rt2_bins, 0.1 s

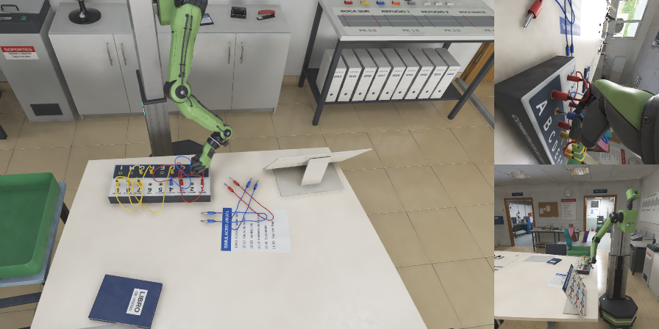R -26 -472 102, -81 18 -55, -19 -98 -5, 2, tips 17 33 107, 19 56 110, 7 45 66, -10 42 58. Base. Camera -199 -1463 1358, 26 58 -77, 94 -32 8

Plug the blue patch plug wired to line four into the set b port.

0 128 128 126 128 128 128 254 128 128 128 128 128 128 128 128 128 128 128 128 128 128 128
